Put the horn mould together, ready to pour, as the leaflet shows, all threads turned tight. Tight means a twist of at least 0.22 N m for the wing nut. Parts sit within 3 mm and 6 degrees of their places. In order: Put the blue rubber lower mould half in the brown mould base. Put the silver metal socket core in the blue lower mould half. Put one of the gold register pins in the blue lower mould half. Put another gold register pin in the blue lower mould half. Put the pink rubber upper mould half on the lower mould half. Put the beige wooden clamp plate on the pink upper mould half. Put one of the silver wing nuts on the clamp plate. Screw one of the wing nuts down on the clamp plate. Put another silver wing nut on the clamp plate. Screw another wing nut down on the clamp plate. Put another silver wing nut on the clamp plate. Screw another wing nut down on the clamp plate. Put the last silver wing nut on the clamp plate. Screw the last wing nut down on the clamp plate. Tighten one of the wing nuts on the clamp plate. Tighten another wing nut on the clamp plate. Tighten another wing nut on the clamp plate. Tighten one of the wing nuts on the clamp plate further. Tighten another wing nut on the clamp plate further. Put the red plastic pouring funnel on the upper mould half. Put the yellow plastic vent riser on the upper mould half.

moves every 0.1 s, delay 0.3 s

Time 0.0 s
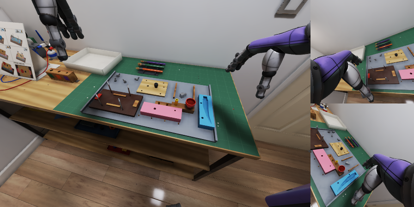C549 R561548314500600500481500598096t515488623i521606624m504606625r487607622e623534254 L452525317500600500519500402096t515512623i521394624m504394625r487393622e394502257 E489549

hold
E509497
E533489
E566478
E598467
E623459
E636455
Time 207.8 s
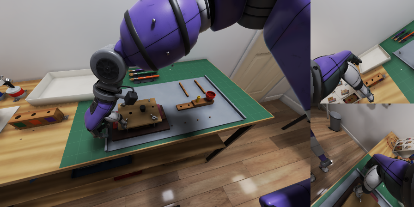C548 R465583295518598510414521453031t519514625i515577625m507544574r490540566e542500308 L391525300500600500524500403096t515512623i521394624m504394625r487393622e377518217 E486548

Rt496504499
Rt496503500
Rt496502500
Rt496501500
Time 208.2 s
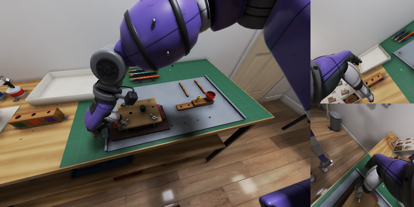C548 R465583295518598510414521453026t517519624i515577625m507544574r490540566e542500308 L391525300500600500524500403096t515512623i521394624m504394625r487393622e377518217 E486548

Rt496500500
R499500500
Rt496499500
Rt498502500i500498500
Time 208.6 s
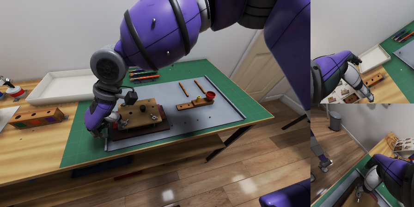C548 R465583295518598510414521453025t516520624i515577625m507544574r490540566e542500308 L391525300500600500524500403096t515512623i521394624m504394625r487393622e377518217 E486548

R500494501t499508500i500493500
R500487501t500512500i500488500
R499481502t499512500i500488500
R499477505500501500500t500502499i500497499
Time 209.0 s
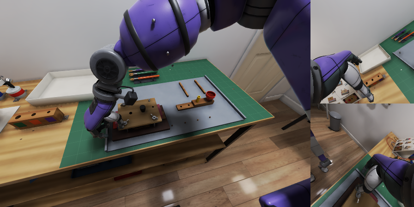C548 R465583294518598510414521453025t515520624i515576625m507544574r490540566e542499308 L391525300500600500524500403096t515512623i521394624m504394625r487393622e377518217 E486548

R496481520501505503500t501506498i501493498m500500498r500500498e507495498
R492489537502510505500t500499500i500499500m499500500r500499500e507500500
R490495546502512506500t500502501i500498501e504506503
R489499549503513507500i500499501m500500501r500500501e502509504
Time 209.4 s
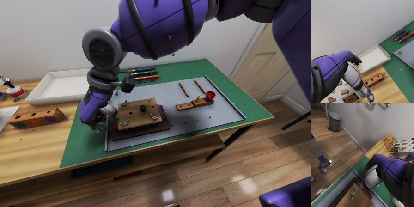C548 R464574297517598510413520454009t515530624i515565625m507544574r490540566e544497307 L391525300500600500524500403096t515512623i521394624m504394625r487393622e377518217 E486548

R489500549504513507500t500503499i500497499r500501500e501510504
R489501548504513507500t500501500i500499500e497508503
R489500547504513507500
R489500548505513506500i500500501
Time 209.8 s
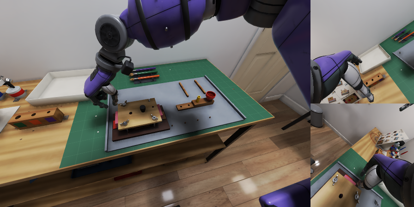C548 R459572317510599512405512472006t515532625i516562626m506544574r490540566e546499308 L391525300500600500524500403096t515512623i521394624m504394625r487393622e377518217 E486548

R489500548506513506500
R488501547506513506500e486509502
R488507546506512505500e482512502
R489515544506512505500e479516503
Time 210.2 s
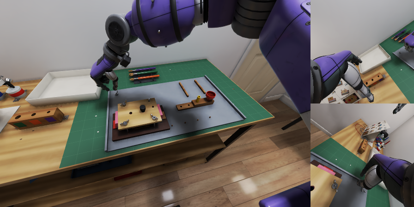C548 R454572338503599516400504492005t515533625i516561626m507544574r490541566e544504309 L391525300500600500524500403096t515512623i521394624m504394625r487393622e377518217 E486548

R491527535505510504500e484525504
R494538525504507503500e487532505 Le500501501
R496538513
R498530504
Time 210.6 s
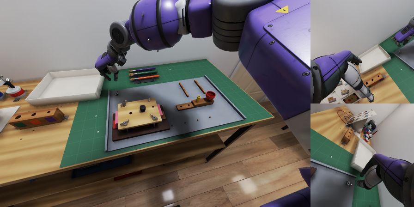C548 R450575356500597523400498508005t515533625i516561626m507544574r490541566e537510311 L391525300500600500524500403096t515512623i521394624m504394625r487393622e377518217 E486548

R499519500501500500500
hold
hold
R500500500
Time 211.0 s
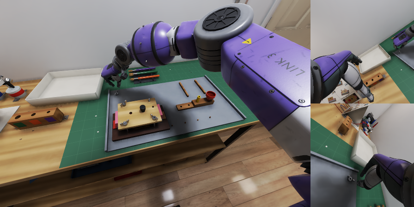C548 R448590363499597526401495514005t515533625i516561626m507544574r490541566e533522312 L391524300500600500524500403096t515512623i521394624m504394625r487393622e377518217 E486548

R500501500
R500507500500501500500
R500514499
R499517499
R499516500
